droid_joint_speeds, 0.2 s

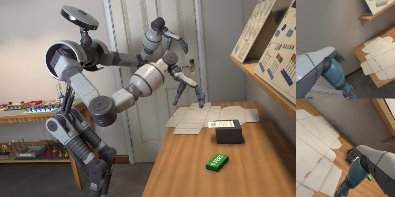R joints 75 36 -41 106 28 -105 41, 764 -237 148, -14 -20 -97, 98 -16 -11, 119, tips 21 -14 152, 30 130 154, 6 130 154. L joints 84 57 -26 120 62 -103 40, 666 328 389, 0 0 -100, -100 0 0, 119, tips 22 14 152, 30 -130 154, 6 -130 154. Torso joints 448. Base. Camera 872 -1488 495, -24 94 -23, 97 22 -13

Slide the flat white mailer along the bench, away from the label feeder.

[-0.03, 0.00, -0.01, -0.01, -0.02, 0.04, 0.01, 0.00, 0.000, 0.000, 0.000, 0.000, 0.000, 0.000, 0.000, 0.000, 0.000, -0.02, -0.04, -0.06, -0.01, -0.07, 0.03, -0.02, 0.00, 0.000, 0.000, 0.000, 0.000, 0.000, 0.000, 0.000, 0.000, 0.000, 0.000, 0.000, 0.000, 0.00]
